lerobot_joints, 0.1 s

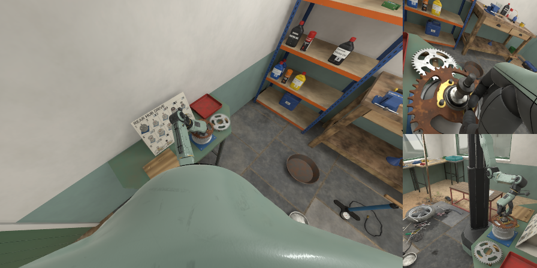R joints -11 19 80 -38 -97 96, 636 -19 143, 13 1 -99, 4 -100 0, 1, tips 22 41 129, 24 69 131, 8 53 81, -13 50 73. Torso joints 807. Base. Head -3 58. Camera 98 -3 973, 53 -3 -85, -5 -100 0
{"j1.pos": -11.3, "j2.pos": 19.2, "j3.pos": 80.1, "j4.pos": -37.8, "j5.pos": -96.7, "j6.pos": 96.1, "grip.pos": 0, "thumb_x.pos": 22.2, "thumb_y.pos": 41.2, "thumb_z.pos": 129.0, "index_x.pos": 24.3, "index_y.pos": 68.9, "index_z.pos": 130.7, "middle_x.pos": 8.4, "middle_y.pos": 52.7, "middle_z.pos": 81.1, "ring_x.pos": -13.3, "ring_y.pos": 49.5, "ring_z.pos": 72.6, "t1.pos": 807.0, "forward.pos": 0.0, "left.pos": 0.0, "turn_left.pos": 0.0, "pan.pos": -3.1, "tilt.pos": 58.1}

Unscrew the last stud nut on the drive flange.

{"j1.pos": -10.4, "j2.pos": 15.2, "j3.pos": 85.5, "j4.pos": -36.8, "j5.pos": -90.0, "j6.pos": 85.6, "grip.pos": 0, "thumb_x.pos": 23.2, "thumb_y.pos": 49.2, "thumb_z.pos": 125.0, "index_x.pos": 25.3, "index_y.pos": 61.9, "index_z.pos": 126.7, "middle_x.pos": 8.4, "middle_y.pos": 52.8, "middle_z.pos": 78.9, "ring_x.pos": -13.3, "ring_y.pos": 50.4, "ring_z.pos": 70.2, "t1.pos": 807.0, "forward.pos": 0.0, "left.pos": 0.0, "turn_left.pos": 0.0, "pan.pos": -3.1, "tilt.pos": 58.0}
